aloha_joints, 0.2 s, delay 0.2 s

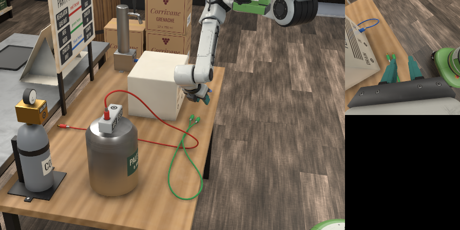R joints 36 85 -142 125 64 -93 17, 647 -85 164, -9 -65 -75, -99 12 1, 32. Torso joints 602. Base. Camera 98 1369 1016, 36 -78 -52, -90 -44 3
[0.626, 1.480, -2.475, 2.178, 1.125, -1.616, 0.299, 0.34, 0.602, 0.000, 0.000, 0.000]

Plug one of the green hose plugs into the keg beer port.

[0.885, 1.309, -2.473, 1.977, 0.795, -1.564, -0.069, 0.34, 0.603, 0.000, 0.000, 0.000]
